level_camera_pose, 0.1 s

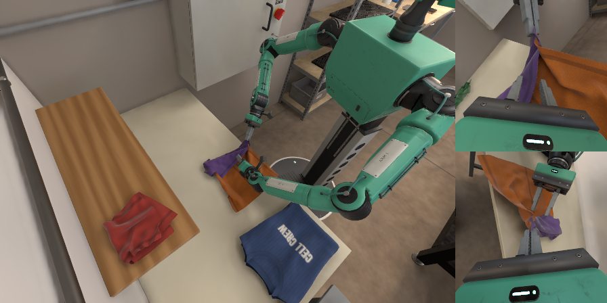R 154 886 728, -28 65 -71, -55 -71 -43, 3. L 120 929 620, -28 42 86, 72 68 -10, 37. Base. Camera 1776, 4 81 58, 100 -5 0
R538721432472565429445429457003 L530732405472542586572568490037 B500500500

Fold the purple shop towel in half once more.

R538721432472565429445429457001 L529734408471542586572568491037
